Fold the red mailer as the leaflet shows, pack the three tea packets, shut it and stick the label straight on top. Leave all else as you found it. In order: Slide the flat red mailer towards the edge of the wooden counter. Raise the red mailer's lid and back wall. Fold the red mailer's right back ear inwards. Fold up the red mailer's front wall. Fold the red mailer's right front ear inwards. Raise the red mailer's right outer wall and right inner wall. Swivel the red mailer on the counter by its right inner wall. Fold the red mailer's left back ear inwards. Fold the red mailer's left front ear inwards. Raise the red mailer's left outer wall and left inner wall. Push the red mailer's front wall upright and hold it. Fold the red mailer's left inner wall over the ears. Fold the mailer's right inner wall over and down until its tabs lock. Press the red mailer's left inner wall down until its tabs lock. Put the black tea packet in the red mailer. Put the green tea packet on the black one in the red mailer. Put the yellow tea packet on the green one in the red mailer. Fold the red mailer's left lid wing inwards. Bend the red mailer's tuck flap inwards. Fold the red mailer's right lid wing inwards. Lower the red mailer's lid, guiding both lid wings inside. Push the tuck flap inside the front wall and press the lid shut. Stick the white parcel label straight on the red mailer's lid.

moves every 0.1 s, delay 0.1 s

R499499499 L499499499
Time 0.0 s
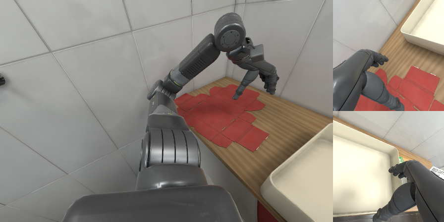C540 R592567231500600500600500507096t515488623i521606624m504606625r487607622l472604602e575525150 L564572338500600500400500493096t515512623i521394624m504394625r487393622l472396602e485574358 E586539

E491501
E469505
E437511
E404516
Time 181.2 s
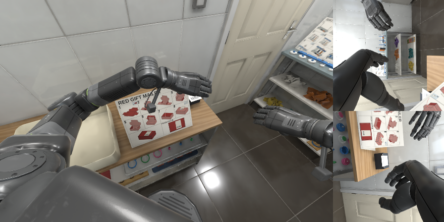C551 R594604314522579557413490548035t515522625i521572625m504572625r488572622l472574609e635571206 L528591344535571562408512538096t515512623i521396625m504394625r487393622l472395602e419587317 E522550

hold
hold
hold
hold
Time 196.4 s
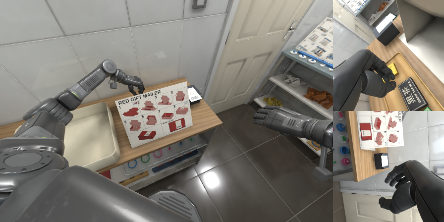C551 R594604314522579557413491548035t515522625i521572625m504572625r488572622l472574609e635571205 L461635387507600504404508473003t516465624i521448625m504446625r488446622l472445610e406586309 E522550

L490533500495496504500t500513500i500485500m500489499r500485500l500483500
L490530500496496504500t500509500i500489500m500489500r500488500
L494523499498497503500r500492500
L497517498500498502500t500502500
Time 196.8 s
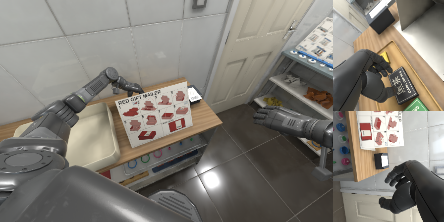C551 R594604313522579556413491548035t515522625i521572625m504572625r488572622l472574609e635571205 L456649386502600498406501467032t515477625i521430626m504431625r488430621l472427610e409589310 E522550

L500512496502498501500
L502510495503498501500
L502506496
hold
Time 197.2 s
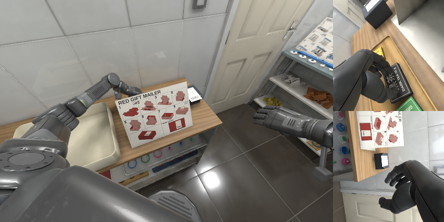C551 R594604314522579557413491548035t515522625i521572625m504572625r488572622l472574609e635571205 L456654385500600500407500465036t515479625i521428626m504428625r488428622l472426610e409592308 E522550

hold
hold
hold
L500499499
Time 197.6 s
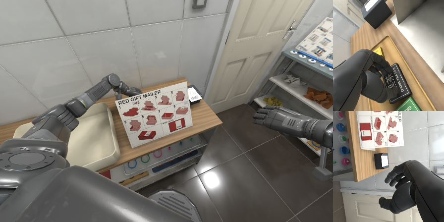C551 R594604314522579557413491548035t515522625i521572625m504572625r488572622l472574609e635571205 L457654385500600500407500464036t515479625i521428626m504428625r488428622l472426610e409592308 E522550

L500500499
hold
L500500500
L500500500
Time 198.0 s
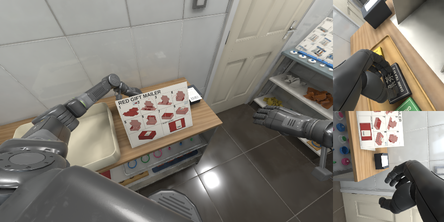C551 R594604314522579557413491548035t515522625i521572625m504572625r488572622l472574609e635571205 L457655385500600500407500464036t515479625i521428626m504428625r488428622l472426610e409592308 E522550

L500500499
L500500499
hold
hold
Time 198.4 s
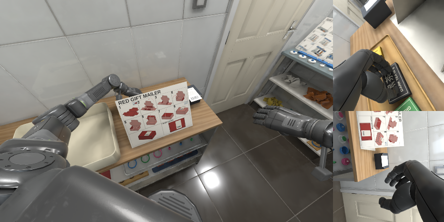C551 R594604314522579557413491548035t515522625i521572625m504572625r488572622l472574609e635571205 L457655385500600500407500464036t515479625i521428626m504428625r488428622l472426610e409592308 E522550

hold
L502500500
L503500501i501500499
L504500502
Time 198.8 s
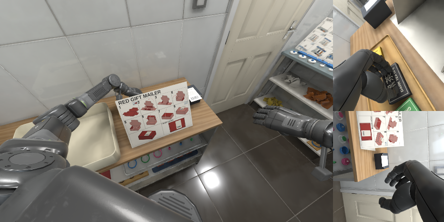C551 R594604314522579557413491548035t515522625i521572625m504572625r488572622l472574609e635571206 L457655386500600500407500464036t515479625i521429625m504428625r488428622l472426610e410593308 E522550

L505500502
L505500502
L504500502i499500501
L504500502t500498500
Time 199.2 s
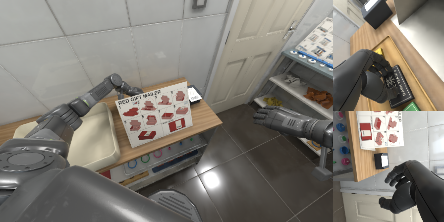C551 R594604314522579557413491548035t515522625i521572625m504572625r488572622l472574609e635571206 L459655387500600500407500464037t515480625i521428625m504428625r488428622l472426610e412593310 E522550

L503500501
hold
hold
L500495500t500499499i500498500
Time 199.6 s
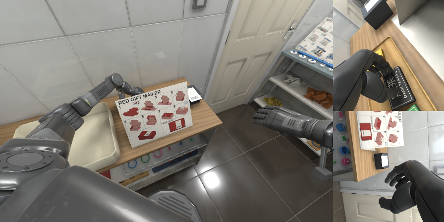C551 R594604314522579557413491548035t515522625i521572625m504572625r488572622l472574609e635571206 L460655387500600500407500464035t515479625i521429626m504428625r488428622l472426610e412593310 E522550

L500492500
L500493500
Lt500501500
Li500501500
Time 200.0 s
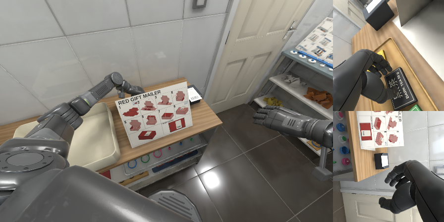C551 R594604313522579557413491548035t515522625i521572625m504572625r488572622l472574609e635571205 L460653387500600500407500464035t515478624i521427626m504428625r488428622l472426610e412592310 E522550

hold
Lt500504501i500497500m500497500r500496500l501496499
Lt500509501i500491500m500491500r500491500l501491499
L499499499t500514500i500486500m500486500r500487500l500486500
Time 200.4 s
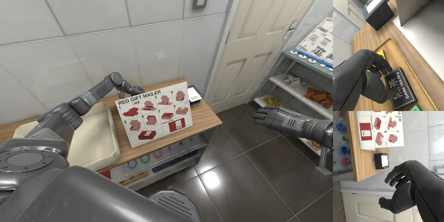C551 R594604314522579557413491548035t515522625i521572625m504572625r488572622l472574609e635571205 L460653387500600500407500464042t515482625i521424626m504425625r488424622l473422609e412592310 E522550

Lt500517500i500483500m500483500r500485500l500486499
L498499499t500518500i500483500m500482500r500482500l500487497
Lt500516500i500484500m500483500r500485500l501489496
L498499500t500511499r500489500
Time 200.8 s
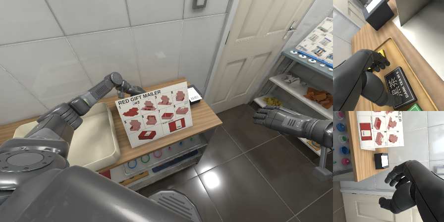C551 R594604314522579557413491548035t515522625i521572625m504572625r488572622l472574609e635571205 L459654387500600500407500464085t515503625i521403626m504403626r488403622l473405607e412592310 E522550

Lr500494500l499493497
L499499500i500499500l499496498
hold
L499500499
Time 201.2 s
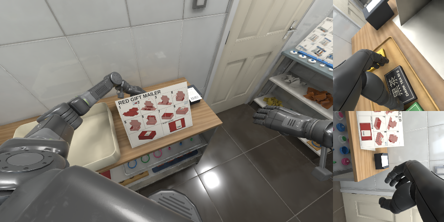C551 R594604314522579557413491548035t515522625i521572625m504572625r488572622l472574609e635571205 L459654387500600500407500464095t515508624i521398626m504397626r488398622l472399604e412592310 E522550

hold
L499499500
L499499500
L499499500
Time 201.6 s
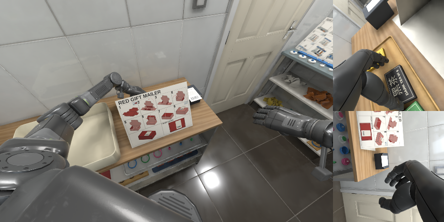C551 R594604314522579557413491548035t515522625i521572625m504572625r488572622l472574609e635571205 L458654388500600500407500464096t515508624i521398625m504397626r488398622l472398604e412592310 E522550

L499499499
L499499499
L498499499
hold
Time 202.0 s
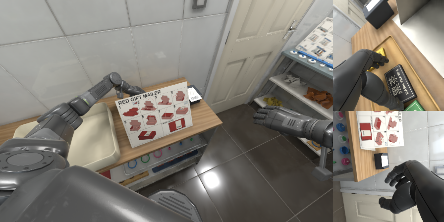C551 R594604314522579557413491548035t515522625i521572625m504572625r488572622l472574609e635571205 L458654388500600500407500464096t515508624i521398625m504397626r488398622l472398604e412592310 E522550

L499499500
hold
hold
hold
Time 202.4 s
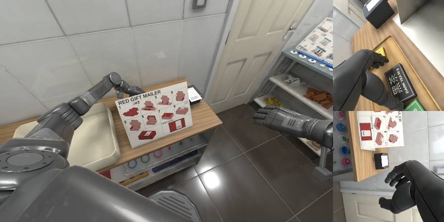C551 R594604313522579557413491548035t515522625i521572625m504572625r488572622l472574609e635571205 L458654388500600500407500464096t515508624i521398625m504397626r488398622l472398604e412592310 E522550

L500503499
L500507499
L500506499
hold
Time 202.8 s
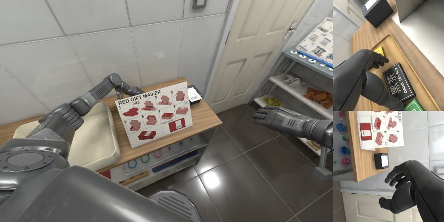C551 R594604314522579557413491548035t515522625i521572625m504572625r488572622l472574609e635571205 L458656388500600500407500464096t515509624i521398625m504397626r488398622l472398604e413593310 E522550

L503499500
L505499501
L507499502
L506499501
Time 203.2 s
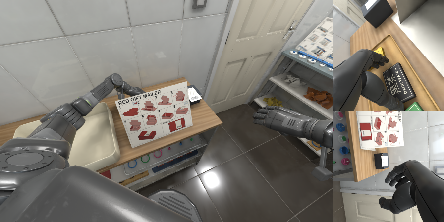C551 R594604314522579557413491548035t515522625i521572625m504572625r488572622l472574609e635571205 L459656388500600500407500464096t515509624i521398625m504397626r488398622l472398604e414593311 E522550

L504499500
hold
Lt500499500
hold
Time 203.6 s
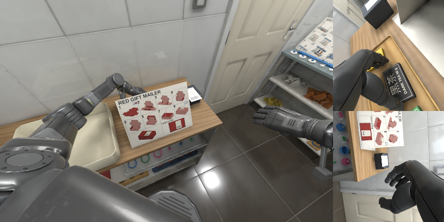C551 R594604314522579557413491548035t515522625i521572625m504572625r488572622l472574609e635571205 L460656388500600500407500464096t515509624i521398625m504397626r488398622l472398604e414593311 E522550

hold
L498501497
L497502496
L498504496
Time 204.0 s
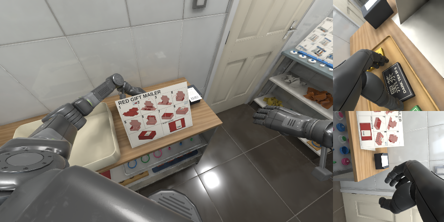C551 R594604313522579557413491548035t515522625i521572625m504572625r488572622l472574609e635571205 L460657388500600500407500464096t515508624i521398625m504397626r488398622l472398604e414594310 E522550

L500505497t500500501
hold
L500501499
hold
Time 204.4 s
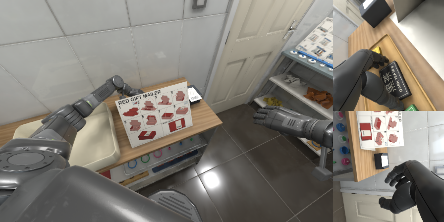C551 R594604314522579557413491548035t515522625i521572625m504572625r488572622l472574609e635571205 L460659387500600500407500464096t515509624i521398625m504397626r488398622l472398604e414594310 E522550

hold
Ll500498499
Lt500494500i500505500m500504500r500504500l500501501
hold
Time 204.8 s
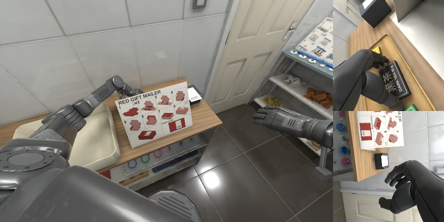C551 R594604314522579557413491548035t515522625i521572625m504572625r488572622l472574609e635571205 L460659387500600500407500464094t515507624i521399626m504398626r488398622l472397603e414594310 E522550

Li500504500m500504500
Lt500495500i500504500m500504500r500504500l500503501
Lt500494500i500505500m500505500r500504500
Lt500497500i500502500
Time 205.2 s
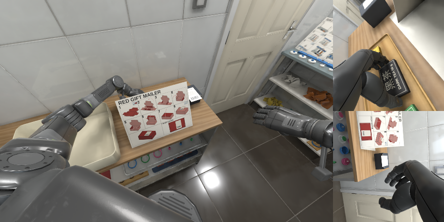C551 R594604314522579557413491548035t515522625i521572625m504572625r488572622l472574609e635571205 L460659387500600500407500464083t515502624i521404626m504402625r488403622l472401605e414594310 E522550

Lt500499500i500499500m500505500r500504500l500501501
Lt500495501i500502501m500501500r500505500l500505503
Lt500489501i500505501r500499500l501507503
Lt500483501i500508501m500502500r500501500
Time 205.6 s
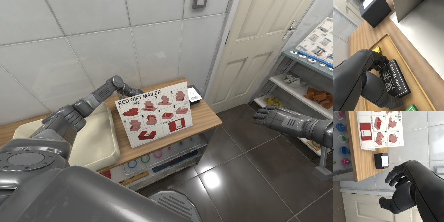C551 R594604314522579557413491548035t515522625i521572625m504572625r488572622l472574609e635571205 L460659387500600500407500464082t516501624i521405626m504404625r487405622l472405607e414594310 E522550

Lt500483501r500501500
Lm500504500r500502500
hold
Lt499486500
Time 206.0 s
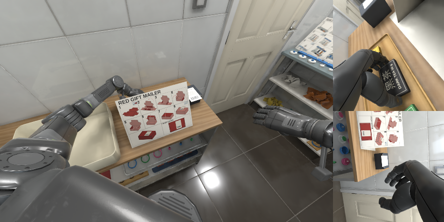C551 R594604314522579557413491548035t515522625i521572625m504572625r488572622l472574609e635571205 L460659387500600500407500464080t516500624i521404626m504404625r487404622l473408608e414594310 E522550

hold
L500492500
L500482500
L500470502499501498500
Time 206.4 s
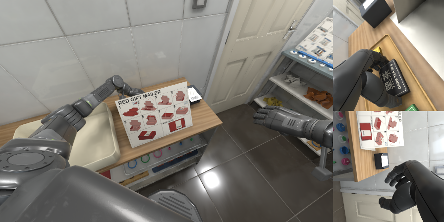C551 R594604313522579556413491548035t515522625i521572625m504572625r488572622l472574609e635571205 L460657387500600500407500465080t515500624i521404626m504404625r487404622l473408608e414594310 E522550

L499460504498503496500
L501452502501504494500
L505449497505504492500
L508449492508503491500e476488489
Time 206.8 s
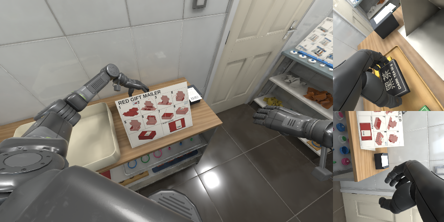C551 R594604313522580556413491548035t515522625i521572625m504572625r488572622l472574609e635571205 L460640388506600501405506468080t515500624i521405626m504404625r487404622l473408608e411589311 E522550

L510448488510502491500e473487486
L510448486511501491500
L511448485512500491500
L512448485512499492500
